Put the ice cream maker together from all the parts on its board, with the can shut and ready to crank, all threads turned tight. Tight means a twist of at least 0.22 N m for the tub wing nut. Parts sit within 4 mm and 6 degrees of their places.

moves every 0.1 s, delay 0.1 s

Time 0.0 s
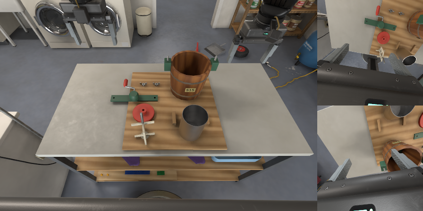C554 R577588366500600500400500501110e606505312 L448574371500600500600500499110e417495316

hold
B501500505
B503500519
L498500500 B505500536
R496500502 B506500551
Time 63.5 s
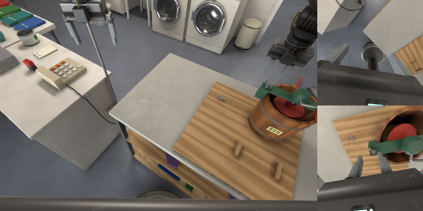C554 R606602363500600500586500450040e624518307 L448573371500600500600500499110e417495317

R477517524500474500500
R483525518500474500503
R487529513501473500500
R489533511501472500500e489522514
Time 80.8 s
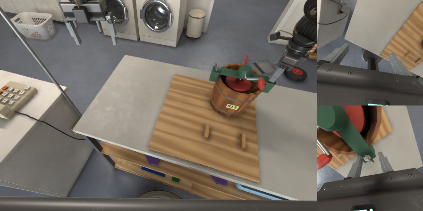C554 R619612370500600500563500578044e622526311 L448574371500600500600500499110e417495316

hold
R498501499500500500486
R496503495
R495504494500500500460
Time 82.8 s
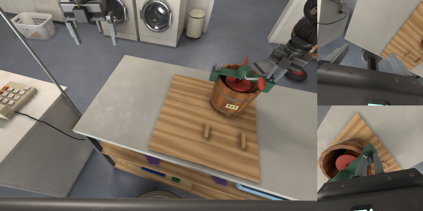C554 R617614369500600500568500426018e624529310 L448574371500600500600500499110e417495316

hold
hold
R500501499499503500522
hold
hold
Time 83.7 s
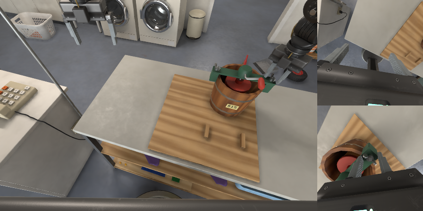C554 R617614369500600500564499423040e624529310 L448574371500600500600500499110e417495316

R499479500
R497466496501499500513e500475492
R495458488e502465486
R493455481500500500527e504464481
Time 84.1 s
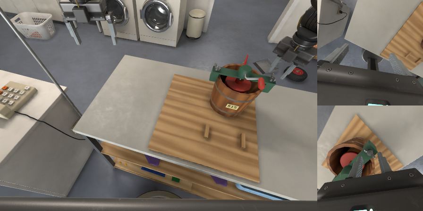C554 R616604367500600500565500424045e624524308 L448574371500600500600500499110e417495316

R491456477e504465479
R492462478499500500509e504470479
R493470482e502477484
R495481489e500485490
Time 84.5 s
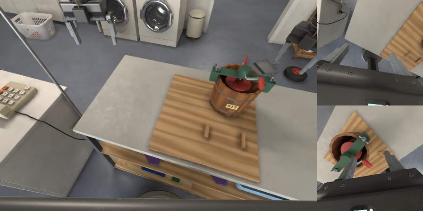C554 R613587359500600500565500424075e626510301 L448573371500600500600500499110e417495316

R498492495e499492495
hold
hold
hold
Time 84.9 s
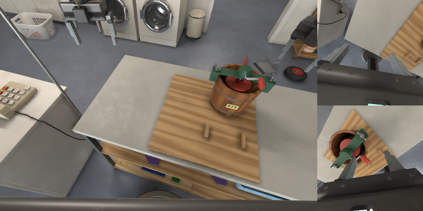C554 R613584357500600500565500424075e626506298 L448574371500600500600500499110e417495316

hold
hold
hold
hold
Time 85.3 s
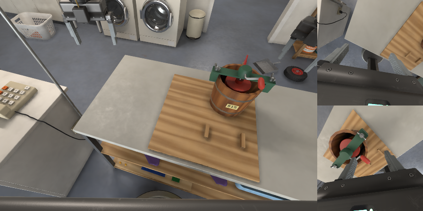C554 R613584357500600500565500424075e626506298 L448574371500600500600500499110e417495316

hold
hold
hold
hold
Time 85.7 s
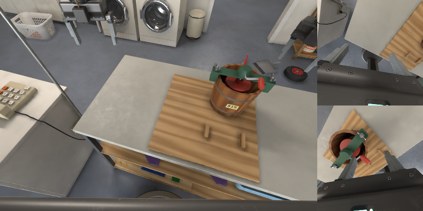C554 R613584357500600500565500424075e626506298 L448574371500600500600500499110e417495316

done
